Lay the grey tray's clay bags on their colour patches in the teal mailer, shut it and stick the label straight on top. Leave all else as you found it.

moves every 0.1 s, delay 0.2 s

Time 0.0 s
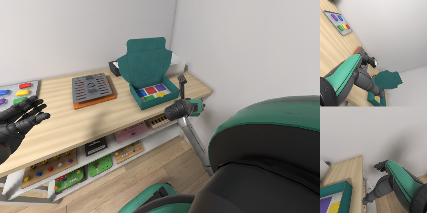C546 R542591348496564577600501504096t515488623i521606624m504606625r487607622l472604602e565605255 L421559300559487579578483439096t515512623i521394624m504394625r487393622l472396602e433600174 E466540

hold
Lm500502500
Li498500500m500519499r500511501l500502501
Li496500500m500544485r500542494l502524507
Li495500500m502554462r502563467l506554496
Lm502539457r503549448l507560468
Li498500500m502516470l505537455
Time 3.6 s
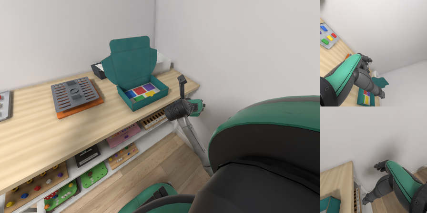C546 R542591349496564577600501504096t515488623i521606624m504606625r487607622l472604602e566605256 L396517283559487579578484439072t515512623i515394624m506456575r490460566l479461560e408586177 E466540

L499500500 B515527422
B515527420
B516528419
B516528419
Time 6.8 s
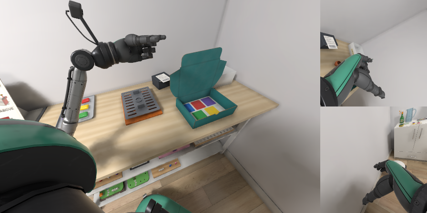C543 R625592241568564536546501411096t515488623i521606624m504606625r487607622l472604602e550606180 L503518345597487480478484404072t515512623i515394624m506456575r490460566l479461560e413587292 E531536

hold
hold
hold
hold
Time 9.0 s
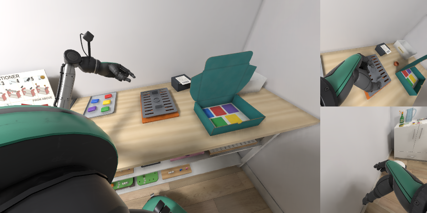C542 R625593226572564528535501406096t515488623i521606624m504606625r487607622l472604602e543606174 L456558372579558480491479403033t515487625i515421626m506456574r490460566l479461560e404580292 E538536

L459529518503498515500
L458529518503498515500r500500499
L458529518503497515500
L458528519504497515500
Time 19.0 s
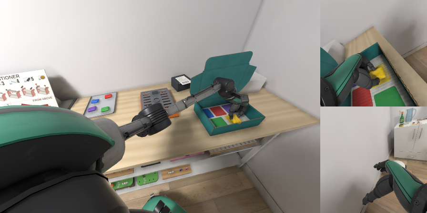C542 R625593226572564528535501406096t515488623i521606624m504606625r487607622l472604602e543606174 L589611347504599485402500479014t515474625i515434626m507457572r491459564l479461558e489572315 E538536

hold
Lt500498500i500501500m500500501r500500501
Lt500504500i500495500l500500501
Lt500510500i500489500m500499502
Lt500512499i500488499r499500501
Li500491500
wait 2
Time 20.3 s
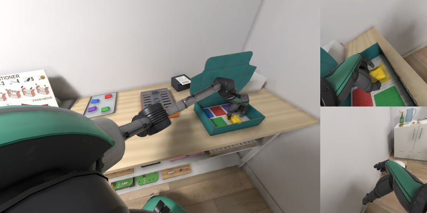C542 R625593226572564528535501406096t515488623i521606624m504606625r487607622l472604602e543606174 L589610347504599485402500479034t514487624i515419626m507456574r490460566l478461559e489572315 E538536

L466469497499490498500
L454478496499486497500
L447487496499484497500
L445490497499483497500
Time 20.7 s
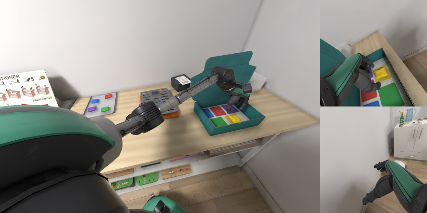C542 R625593226572564528535501406096t515488623i521606624m504606625r487607622l472604602e543606174 L582596347507599485404502472034t514487624i515419626m507456575r490460566l478461559e480573319 E538536

L445491498498484498500
L445491499498484499500
L445492501499483499500e448501496
L445493503499483499500
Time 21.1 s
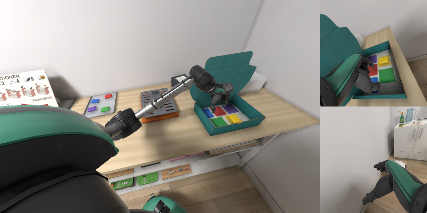C542 R625593226572564528535501406096t515488623i521606624m504606625r487607622l472604602e543606174 L559591345515598487414507449034t514487624i515419626m507456575r490460566l478461559e457581319 E538536

L445495505498484500500
L445496506498484500500
L445497507499484500500
L445497508499484501500
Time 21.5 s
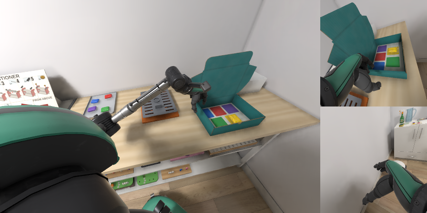C542 R625593226572564528535501406096t515488623i521606624m504606625r487607622l472604602e543606174 L536588346520598491429508430034t514487624i515419626m507456575r490460566l478461559e435581316 E538536

L445498510498484501500e457487480
L446500511498484501500e462491475
L446501512499485502500e469497472
L446501513499485503500e477503470
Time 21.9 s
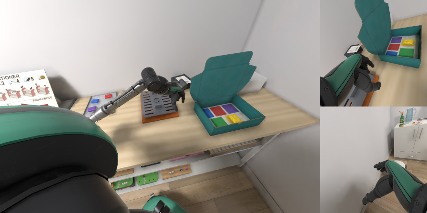C542 R625593226572564528535501406096t515488623i521606624m504606625r487607622l472604602e543606174 L513586350522597495447507415034t514487624i515419626m507456575r490460566l478461559e415576308 E538536

L446503514499486503500
L447504515499486503500
L447505515499486503500
L447505515499486503500
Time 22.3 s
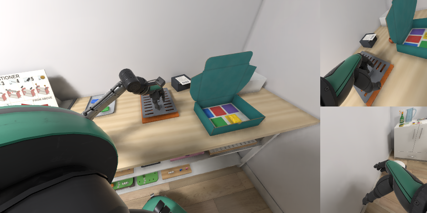C542 R625593226572564528535501406096t515488623i521606624m504606625r487607622l472604602e543606174 L491587355521598498466506406034t514487624i515419626m507456575r490460566l478461559e404577295 E538536

L447506516498487504500
L447507516498488504500
L447508516499488504500
L447509516499488504500
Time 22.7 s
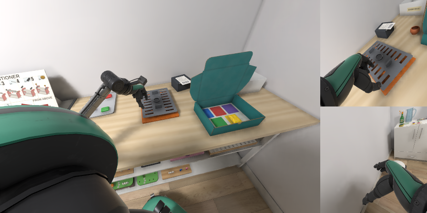C542 R625593226572564528535501406096t515488623i521606624m504606625r487607622l472604602e543606174 L469589362518598500485503401034t514487624i515419626m507456575r490460566l478461559e401581284 E538536

L448509516499489504500
L448509516499489504500
L448509516499490505500
L449509516499490505500e495495497
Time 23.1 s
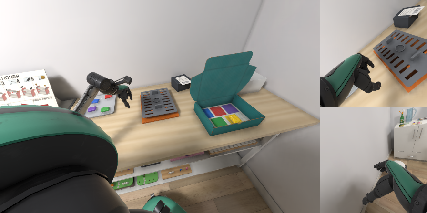C542 R625593226572564528535501406096t515488623i521606624m504606625r487607622l472604602e543606174 L446592369513599501502501400034t514487624i515419626m507456575r490460566l478461559e400583278 E538536

L449509515499490504500e494494498
L449510514499491504500
L449510514499492505500
L450510514499492505500
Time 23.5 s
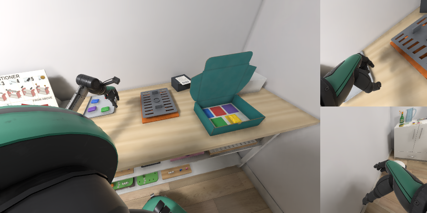C542 R625593226572564528535501406096t515488623i521606624m504606625r487607622l472604602e543606174 L424596375508600501516500401034t514487624i515419626m507456575r490460566l478461559e399581276 E538536

L456509512500493504500
L467506509500494503500
L479504505500496503500
L491501502
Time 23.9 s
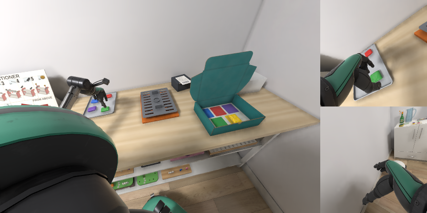C542 R625593226572564528535501406096t515488623i521606624m504606625r487607622l472604602e543606174 L403600381502600500527499404034t514487624i515419626m507456575r490460566l478461559e398579278 E538536

hold
hold
hold
hold
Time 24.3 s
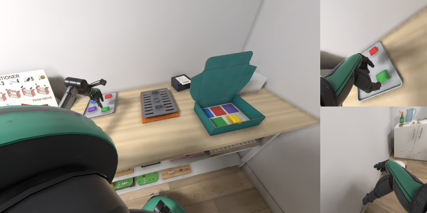C542 R625593226572564528535501406096t515488623i521606624m504606625r487607622l472604602e543606174 L397601382500600500531500405034t514487624i515419626m507456575r490460566l478461559e397579278 E538536

hold
L501500501
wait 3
L499512500
L499523499
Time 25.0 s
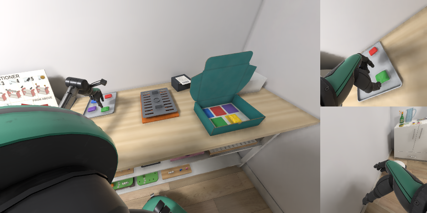C542 R625593226572564528535501406096t515488623i521606624m504606625r487607622l472604602e543606174 L398601383500600500531500405034t514487624i515419626m507456575r490460566l478461559e397579278 E538536

L499527499
L499523500
L499514500
hold
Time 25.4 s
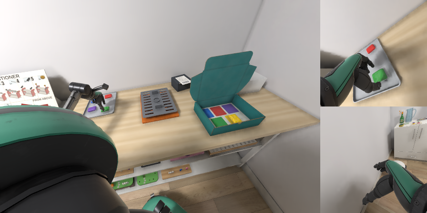C542 R625593226572564528535501406096t515488623i521606624m504606625r487607622l472604602e543606174 L397609382500600500531500405034t514487624i515419626m507456575r490460566l478461559e399581277 E538536

hold
hold
Lt500494501i500505500
Li500511500
Lt500494500i500505500
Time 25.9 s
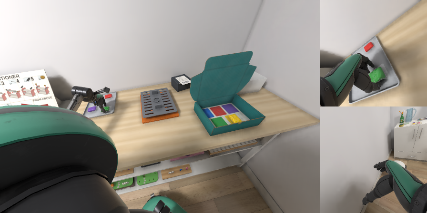C542 R625593226572564528535501406096t515488623i521606624m504606625r487607622l472604602e543606174 L397612383500600500531500405034t514487624i515420626m507456575r490460566l478461559e399582276 E538536

Lt500495500i500506500
Lt500495500
Lt500499499
Lt501494499i501509499m500500499r500500499l501500499
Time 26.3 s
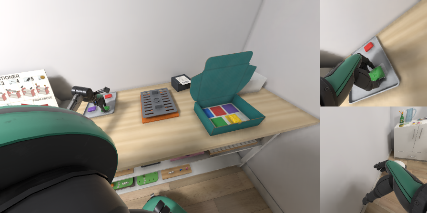C542 R625593226572564528535501406096t515488623i521606624m504606625r487607622l472604602e543606174 L397612383500600500531500405023t515480625i515427626m507456575r490460566l478461559e399582276 E538536

Lt501489498i502513497m500500497r500500497l501500497
L502493499500501499500t501490499i501510498e497496500
L504480499t500493499i500506499m500500497r500500497l501500497
L514473496503504497500t500496499i500504499m500500497r500500497
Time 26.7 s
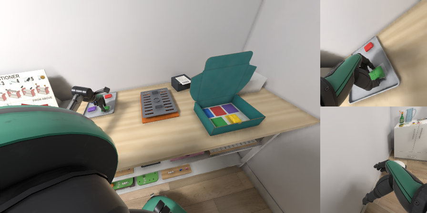C542 R625593226572564528535501406096t515488623i521606624m504606625r487607622l472604602e543606174 L397612382500600500531500405017t515477624i516434625m507456572r490460564l479461558e399582276 E538536

L531475490506509493500m500500497l500499498
L543480486507512491500t500497500i500503500r500499499l500499499
L547483485507514491500t500497500i500502500m500501500r500499500l500500501
L549486485507515492500t500498500m500501501r500500501
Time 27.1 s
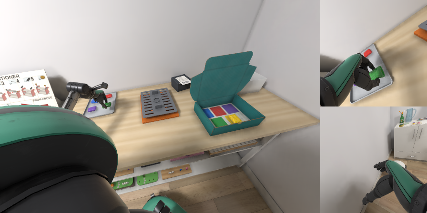C542 R625593226572564528535501406096t515488623i521606624m504606625r487607622l472604602e543606174 L409601379508599507520505402017t515476624i515434625m507456569r490459561l479460555e400583272 E538536

L550487485506515492500t500497499m499500502r500500502l500500502
L550487485506515493500m499500502r500500502l500500502e505507490
L550487484506515494500t500497500m500500502r500500502e504505491
L550489484505515494500m500500502e504505494
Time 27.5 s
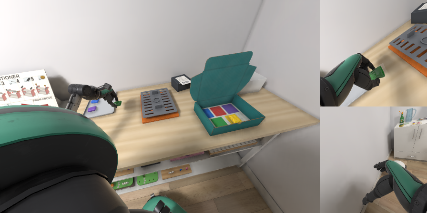C542 R625593226572564528535501406096t515488623i521606624m504606625r487607622l472604602e543606174 L430595373520597513499514401017t515476624i515433626m506457570r490459563l478460557e403587267 E538536

L550489485505516495500
L550490485505516497500r500500501l501500501
L550491485505515498500
L551492485504516498500m500500501
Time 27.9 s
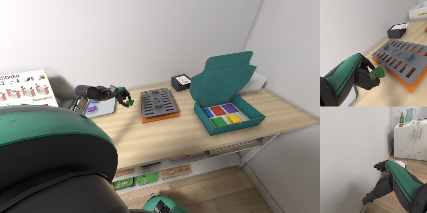C542 R625593226572564528535501406096t515488623i521606624m504606625r487607622l472604602e543606174 L449591367528595515481521404017t515477625i515433626m506457572r490459564l478460558e404589266 E538536

L551492486504516499500
L551493486503515500500
L551494486503515501500
L552495487503516501500
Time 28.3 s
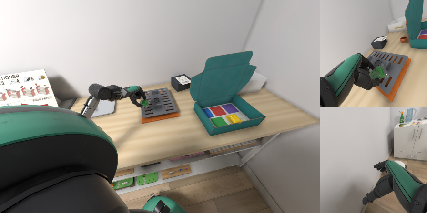C542 R625593226572564528535501406096t515488623i521606624m504606625r487607622l472604602e543606174 L471588361533594514460527413017t515477625i515433626m506457573r490459565l479460558e405589269 E538536

L552496487503516502500
L552497488503515503500
L553498488502515503500
L553499489502515504500
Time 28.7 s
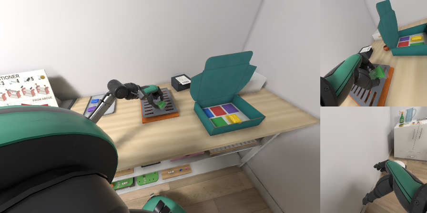C542 R625593226572564528535501406096t515488623i521606624m504606625r487607622l472604602e543606174 L497586354532594510438529427016t515477625i515433626m506457573r490459565l479460558e406586285 E538536

L553501489502514505500
L553502490501514505500
L554502491501514506500
L554503492501514506500
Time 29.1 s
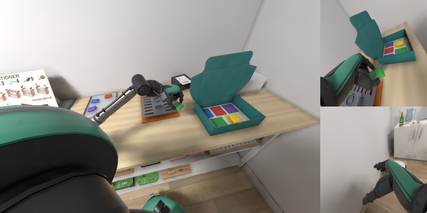C542 R625593226572564528535501406096t515488623i521606624m504606625r487607622l472604602e543606174 L516586349527596506424525441016t515476625i515433626m506457573r490459565l479460558e411581300 E538536

L555505492501513507500
L555506493501513507500
L555506493501513508500
L554508494501512508500
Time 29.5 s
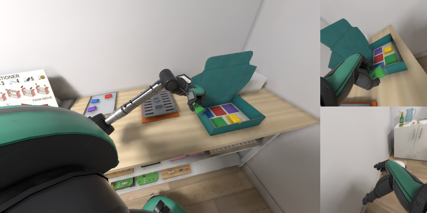C542 R625593226572564528535501406096t515488623i521606624m504606625r487607622l472604602e543606174 L539589346517598502411517457016t515476625i515433626m506457573r490459565l479460558e432581314 E538536

L554510495500511509500
L547509496500510508500
L537507498500508506500
L522504499500504503500
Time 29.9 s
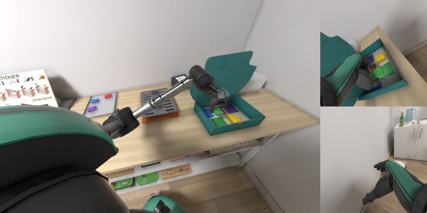C542 R625593226572564528535501406096t515488623i521606624m504606625r487607622l472604602e543606174 L561593343504600500404504474016t515476625i515433626m506457573r490459565l479460558e457579320 E538536

L509501499
L502500500501500500500
hold
hold
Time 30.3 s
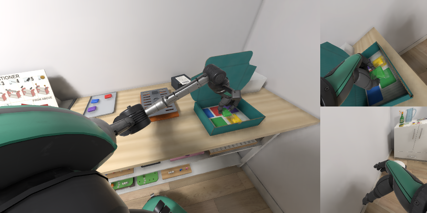C542 R625593226572564528535501406096t515488623i521606624m504606625r487607622l472604602e543606174 L569594343500600500402500479016t515476625i515433626m506457573r490459565l479460558e469576320 E538536

L500511501
L499523501
L499531501
L499532501
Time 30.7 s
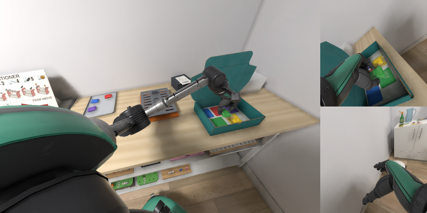C542 R625593226572564528535501406096t515488623i521606624m504606625r487607622l472604602e543606174 L569597343500600500402500479016t515476625i515433626m506457573r490459565l479460558e469577320 E538536

L499529500
L500522500
L500512500
hold
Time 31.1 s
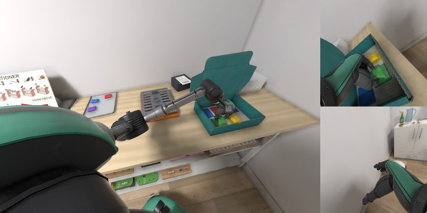C542 R625593226572564528535501406096t515488623i521606624m504606625r487607622l472604602e543606174 L569610343500600500402500479016t515476625i515433626m506457573r490459565l479460558e467581317 E538536

hold
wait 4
L499499499
hold
hold
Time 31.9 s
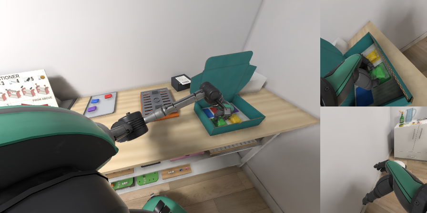C542 R625593226572564528535501406096t515488623i521606624m504606625r487607622l472604602e543606174 L569612343500600501402500479016t515476625i515433626m506457573r490459565l479460558e466582316 E538536

hold
Lt500499500i500501500
Lt500503500i500495500m500500501r500500501
Lt500508500i500489500l500501501
Lt500509499i500488499
Li500492500
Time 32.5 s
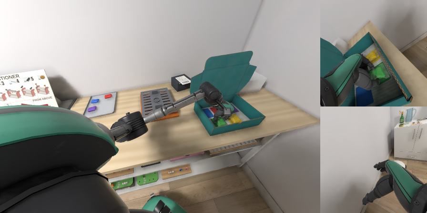C542 R625593226572564528535501406096t515488623i521606624m504606625r487607622l472604602e543606174 L568612343500600501402500479018t515477625i515432626m506457573r490459565l479460559e466582316 E538536

hold
Li500499500
hold
L500492500
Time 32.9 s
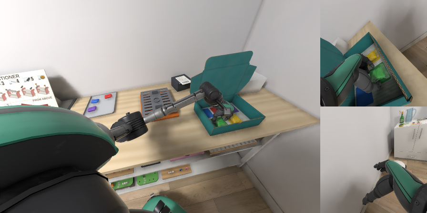C542 R625593226572564528535501406096t515488623i521606624m504606625r487607622l472604602e543606174 L568612343500600501402500479033t515486624i515420626m506457574r490459566l479461559e466582316 E538536

L500477500
L495463501500497501500
L485456503501494502500
L472457504502490504500
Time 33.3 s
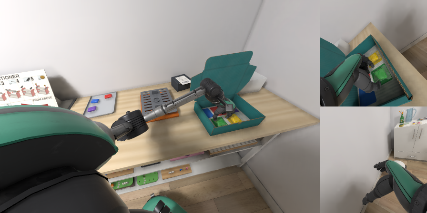C542 R625593226572564528535501406096t515488623i521606624m504606625r487607622l472604602e543606174 L568606343500600500402500479033t515486624i515420625m506457574r490459566l479461559e467581317 E538536

L462462506503486505500
L455469507503483506500
L451474508503483506500
L449479509502483506500
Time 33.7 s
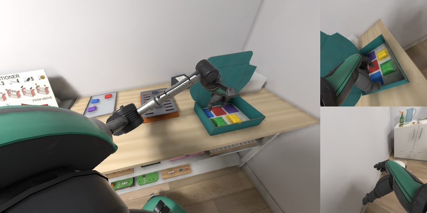C542 R625593226572564528535501406096t515488623i521606624m504606625r487607622l472604602e543606174 L553587346493600504409496459033t515486624i515420625m506457574r490459566l479461559e460576322 E538536

L447484510502484506500
L446489510502485505500
L445493510502485504500
L444497511502485504500
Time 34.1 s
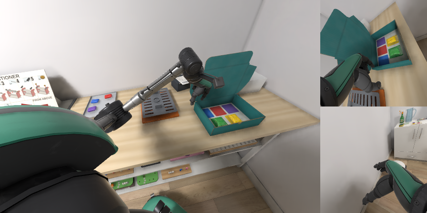C542 R625593226572564528535501406096t515488623i521606624m504606625r487607622l472604602e543606174 L533580349486599505419492441033t515486624i515420625m506457574r490459566l479461559e450574324 E538536

L444500511501486504500
L444502511501487503500
L444505511501487503500
L443508512501487503500
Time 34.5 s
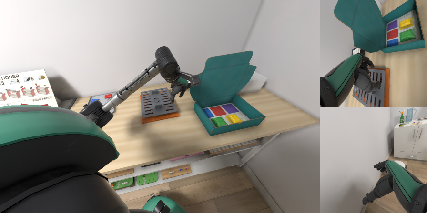C542 R625593226572564528535501406096t515488623i521606624m504606625r487607622l472604602e543606174 L510579353481598504434491426033t515486624i515420625m506457574r490459566l479461559e432571322 E538536

L444509512501487502500
L446510511501488502500e461492471
L448510510501489502500e475512468
L448512511501489502500
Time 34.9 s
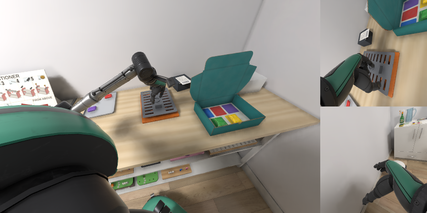C542 R625593226572564528535501406096t515488623i521606624m504606625r487607622l472604602e543606174 L486582358478598503449491414033t515486624i515420625m506457574r490459566l479461559e410563313 E538536

L447513512502489502500
L446513512502489502500
L446514512501488502500
L446514512501488502500
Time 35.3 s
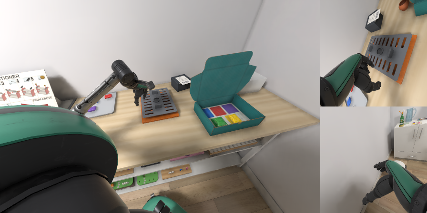C542 R625593226572564528535501406096t515488623i521606624m504606625r487607622l472604602e543606174 L464587363477597501463493407033t515486624i515420625m506457574r490459566l479461559e402571298 E538536

L446515512501489502500
L446515512501489501500
L446514513501488501500
L447513513502487502500
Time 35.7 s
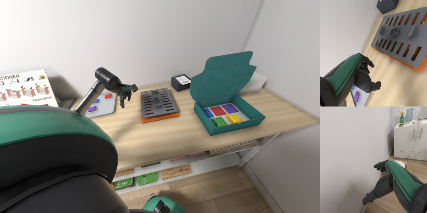C542 R625593226572564528535501406096t515488623i521606624m504606625r487607622l472604602e543606174 L441593368476597499479494402033t515486624i515420625m506457574r490459566l479461559e400578286 E538536

L447512513502487502500e503508489
L446511513501487502500
L446511513501487502500
L446509514502487502500
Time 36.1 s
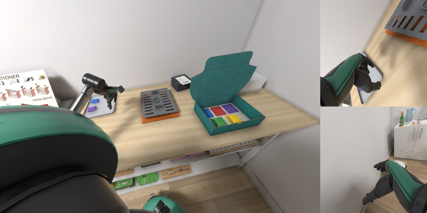C542 R625593226572564528535501406096t515488623i521606624m504606625r487607622l472604602e543606174 L418598374475597496498495400033t515486624i515420625m506457574r490459566l479461559e400582279 E538536

L446507514502486502500
L446504514502485502500
L446502514501485503500
L452501513501486503500
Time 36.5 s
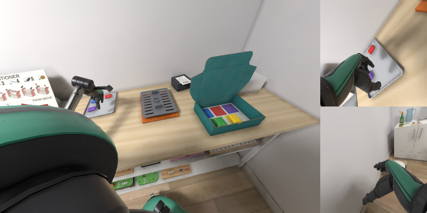C542 R625593226572564528535501406096t515488623i521606624m504606625r487607622l472604602e543606174 L394601380474596493518498402033t515486624i515420625m506457574r490459566l479461559e400582279 E538536

L463500511501488502500
L476500507501492502500
L490499503
hold
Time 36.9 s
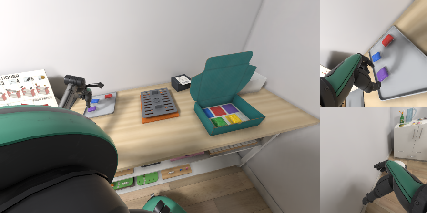C542 R625593226572564528535501406096t515488623i521606624m504606625r487607622l472604602e543606174 L375601384474596489537499407033t515486624i515420625m506457574r490459566l479461559e399578285 E538536

L501500500
hold
hold
hold
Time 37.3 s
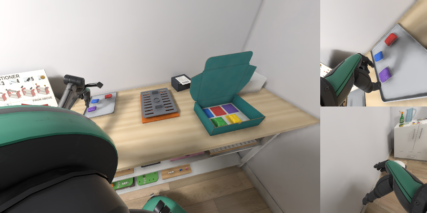C542 R625593226572564528535501406096t515488623i521606624m504606625r487607622l472604602e543606174 L374601385473596489538500407033t515486624i515420625m506457574r490459566l479461559e399578286 E538536

L501500501
Le498497500
L500500501
hold
hold
